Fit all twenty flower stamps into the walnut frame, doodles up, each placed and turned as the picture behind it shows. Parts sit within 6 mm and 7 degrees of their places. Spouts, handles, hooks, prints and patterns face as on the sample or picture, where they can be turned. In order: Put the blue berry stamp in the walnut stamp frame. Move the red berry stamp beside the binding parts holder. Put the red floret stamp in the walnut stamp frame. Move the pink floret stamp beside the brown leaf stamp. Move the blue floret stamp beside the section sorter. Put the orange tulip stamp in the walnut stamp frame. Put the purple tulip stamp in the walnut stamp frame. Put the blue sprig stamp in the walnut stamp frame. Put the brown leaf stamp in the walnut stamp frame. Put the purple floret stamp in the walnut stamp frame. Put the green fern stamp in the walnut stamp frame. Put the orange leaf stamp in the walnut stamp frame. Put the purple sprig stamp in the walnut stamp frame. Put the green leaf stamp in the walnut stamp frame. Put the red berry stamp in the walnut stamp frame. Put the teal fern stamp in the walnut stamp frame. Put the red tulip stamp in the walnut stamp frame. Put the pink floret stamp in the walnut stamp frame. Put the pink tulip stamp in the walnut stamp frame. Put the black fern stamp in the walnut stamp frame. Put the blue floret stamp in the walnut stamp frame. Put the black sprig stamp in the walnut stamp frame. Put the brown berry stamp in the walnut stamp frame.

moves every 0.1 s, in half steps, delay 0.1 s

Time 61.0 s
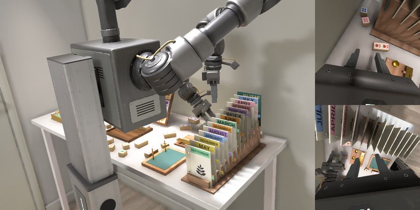C519 R546595522500600500478500402045e576497475 L559645573559574468450503414046e471571631

L602498475488494484500
L579504481489496488500
L552512488494498492500
R498500501 L533520494497498495500
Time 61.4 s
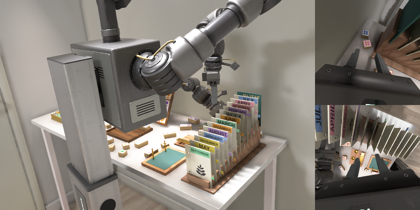C519 R546595522500600500478500402045e576498476 L579645567567564464453500412046e481578621

L516520498
L506520501
L501512502
L498506501
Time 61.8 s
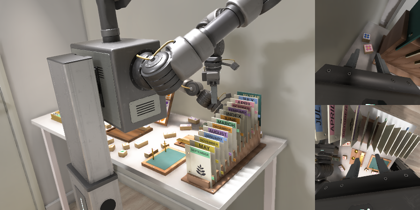C519 R546595522500600500478500402045e576498476 L584649566569562463453500412046e483582616

hold
hold
hold
L502502499
L505504497
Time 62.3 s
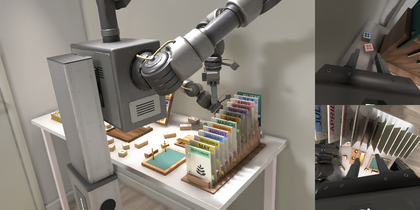C519 R546595522500600500478500402045e576498476 L584650566569562463453500412046e483582616

L510510493498500501500
L513514491497502502500
L516520488496502501500
L518522487496502501500
